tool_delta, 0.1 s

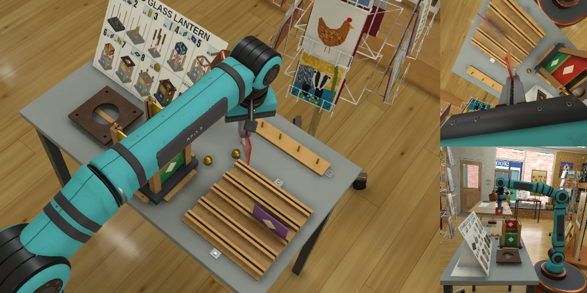R 96 916 666, 1 100 -1, -98 0 -20, 3. Camera 1172, 3 83 56, 100 -4 0

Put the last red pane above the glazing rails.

R463562480499499522497
